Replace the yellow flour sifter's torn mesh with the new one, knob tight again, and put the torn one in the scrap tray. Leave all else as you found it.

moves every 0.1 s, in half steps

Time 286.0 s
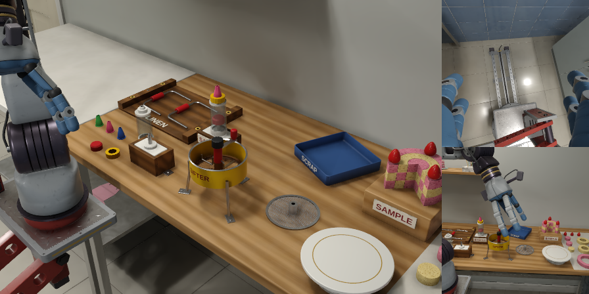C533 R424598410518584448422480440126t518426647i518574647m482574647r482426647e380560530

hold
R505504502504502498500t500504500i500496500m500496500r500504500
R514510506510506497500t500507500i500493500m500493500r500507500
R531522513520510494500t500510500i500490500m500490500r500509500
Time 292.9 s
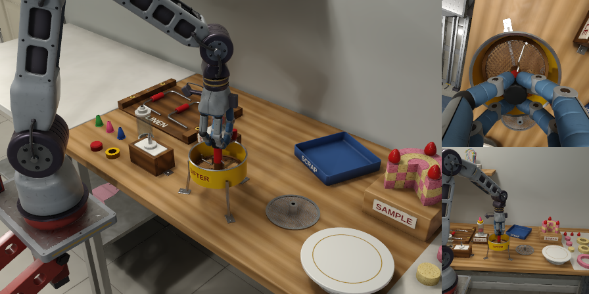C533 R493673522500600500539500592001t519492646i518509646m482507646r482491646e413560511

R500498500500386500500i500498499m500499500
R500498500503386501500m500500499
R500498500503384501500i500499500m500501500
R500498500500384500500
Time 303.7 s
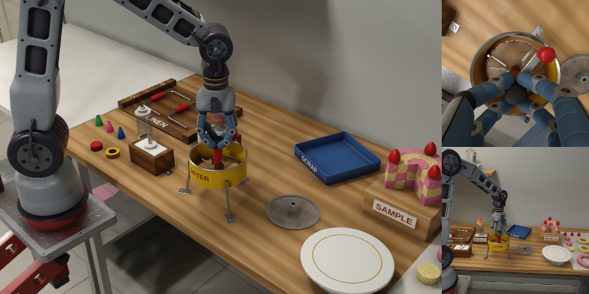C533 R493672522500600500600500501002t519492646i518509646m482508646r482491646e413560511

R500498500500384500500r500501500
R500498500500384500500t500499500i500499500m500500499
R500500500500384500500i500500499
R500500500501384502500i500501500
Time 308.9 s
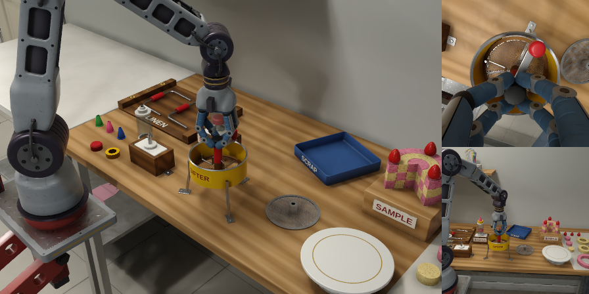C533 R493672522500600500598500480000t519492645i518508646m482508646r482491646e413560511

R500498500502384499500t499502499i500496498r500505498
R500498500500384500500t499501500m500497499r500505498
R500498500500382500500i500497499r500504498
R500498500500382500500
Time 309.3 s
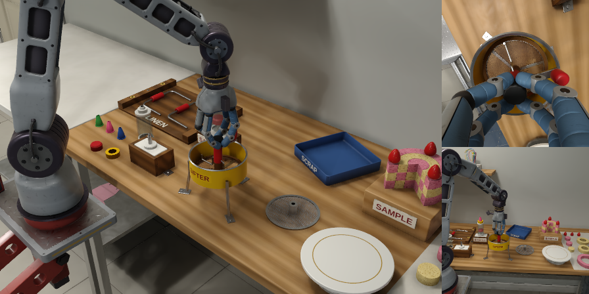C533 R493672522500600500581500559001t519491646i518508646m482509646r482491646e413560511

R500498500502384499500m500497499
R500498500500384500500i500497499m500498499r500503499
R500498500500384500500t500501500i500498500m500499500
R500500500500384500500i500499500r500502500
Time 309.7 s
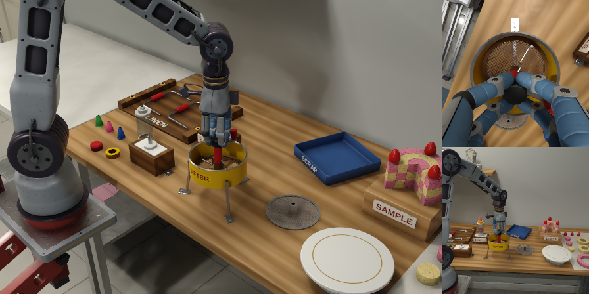C533 R493672522500600500511500599002t519491646i518509646m482509646r482490646e413560511

R500498500502384499500t499500500m500499500
R500500500500384500500r500501500
R500500500500384500500m500499500
R500500500500384500500t500501500r500502500
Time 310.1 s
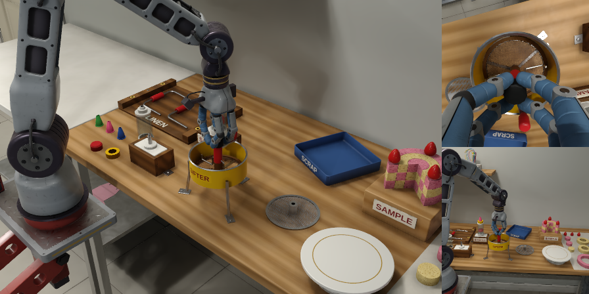C533 R493672522500600500435500576002t518491646i518509647m482510647r482490647e413560511

R500500500502384499500t500496500i500503500m500503500r500498500
R500500500500396500500t500489500i500511500m500511500r500489500
R500500500500466500500t500484500i500516500m500516500r500484500
R500500500500542500500t500487500i500515500m500514500r500485500
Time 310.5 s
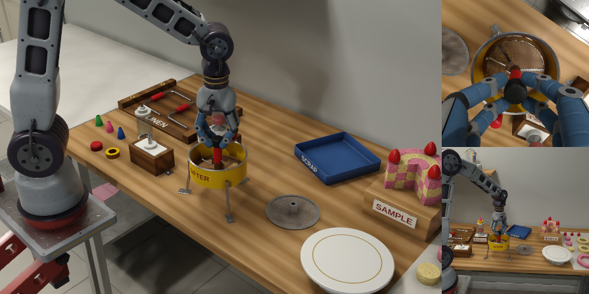C533 R493672522500600500403500524021t518481647i518518647m482518647r482482647e413560511

R500500500500582500500i500509500r500491500
R500500500500588500500
R500500500500586500500
R499500498498582501500
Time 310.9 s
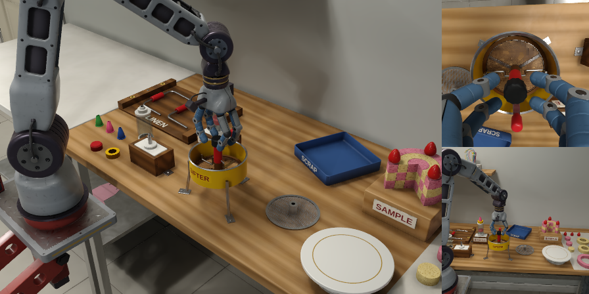C533 R493672522500600500433500575037t518473646i518526647m482526647r482473647e413560511

R497500499497578504500
R496498500498574505500
R489498501498568510500
R485496501497564517500
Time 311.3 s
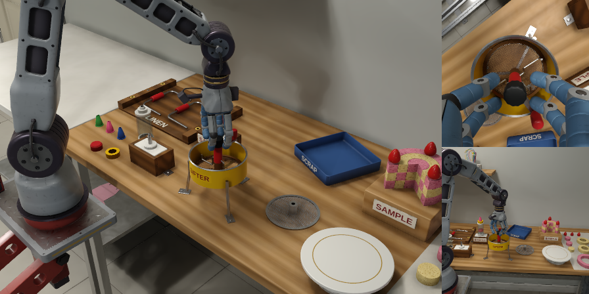C533 R492671522498600500475500597037t518473646i518527647m482527647r482473647e413560511

R486496503498554519500
R488496504501544515500t500501500i500498500m500498500r500503500
R492498502500526509500t500505500i500495500m500495500r500506500
R496500502i500495500m500495500
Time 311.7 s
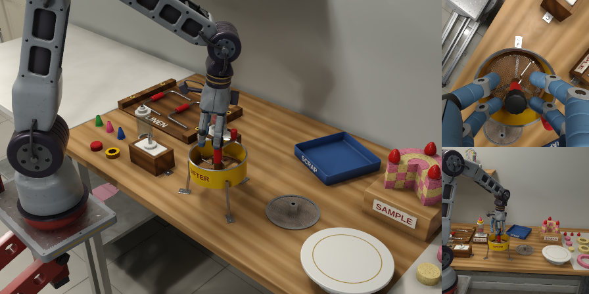C533 R489671523486599502512500599034t518475646i518525647m482525647r482476647e416561511

Rt500505500i500495500m500495500r500505500
Rt500501500i500497499m500497499r500504499
Rt500504499i500493498m500493498r500508497
Rt500507497i500489496m500488496r500513495
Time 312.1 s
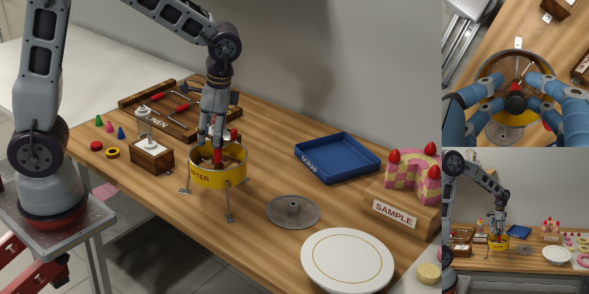C533 R489671523486599502512500599024t518480646i518519646m482522646r482479647e417561511

R500496500t500507497i500489496m500487495r500514495
R500492500m500487496
R500484500i500497499
R500478500
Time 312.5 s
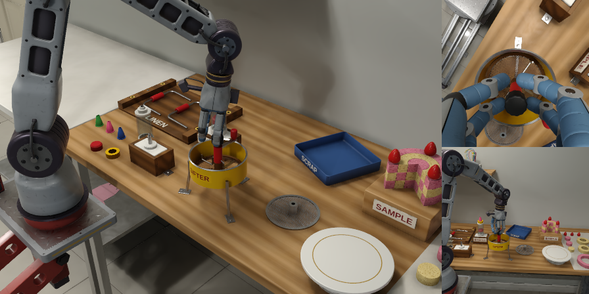C533 R489669523486599502512500599007t518486643i518509642m482521646r482480646e416561511

R500474500m500488496
R500478500i500501500r500512496
R500486500
Rt500500501i500501501m500489497
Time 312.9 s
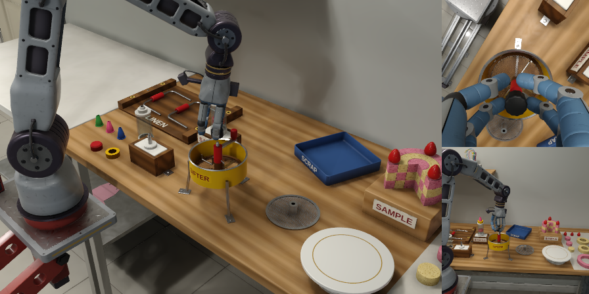C533 R489665523486599502512500599007t518486643i518509642m482521646r482480646e414561511

hold
hold
R506496490500508500500t500495503i500509504m500498501r500501501
R512494476500518500500
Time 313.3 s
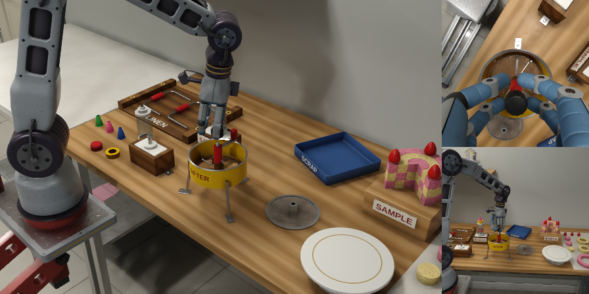C533 R489664522486599502514500599011t518485645i518512644m482521647r482480646e414561511

R523498457500532500500m500497500
R533508441500546500500t500498500m500496499
R541522425500562500500i500501500m500495499r500503499
R544536419500572500500r500504499
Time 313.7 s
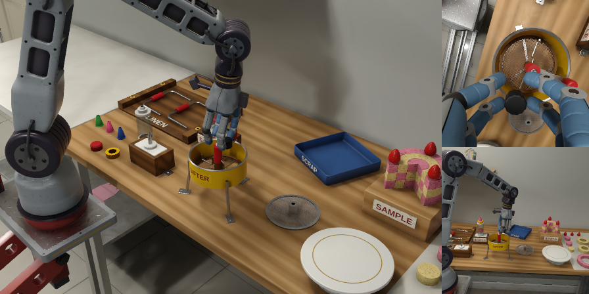C533 R496666511487599507544500590022t518481647i518519647m482521647r482479648e419562507

R542552420499576498500m500495499
R539568426497578499500r500505499
R533582436498576501500m500495498r500505498
R530590444500574500500m500494498r500506498
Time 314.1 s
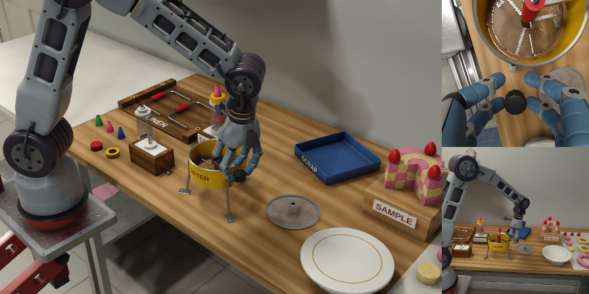C533 R505679496492599512585500553022t518481647i518519647m482521647r482479647e431567501

R526594449499570498500
R523596452497568499500m500494498r500506498
R521594462498556501500r500507498
R515590472500540500500t500498500i500502500m500496498r500505498
